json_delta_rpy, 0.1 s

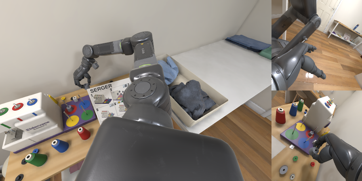R 435 -484 922, 0 -1 -100, 70 72 0, 22, tips 15 27 124, 24 63 125, 6 65 125, -10 41 57, -21 40 52. L -83 334 553, -77 44 -47, 51 86 -3, 96, tips 15 12 123, 21 -106 124, 4 -106 125, -13 -107 122, -28 -104 102. Base. Head -77 49. Camera 12 -78 1432, 14 -64 -75, -98 -22 1

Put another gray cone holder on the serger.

{"right": {"position": {"x": 4.7, "y": 20.1, "z": 9.7}, "rotation": {"roll": 0.3, "pitch": 0.3, "yaw": 3.1}, "grip": 0.08}}
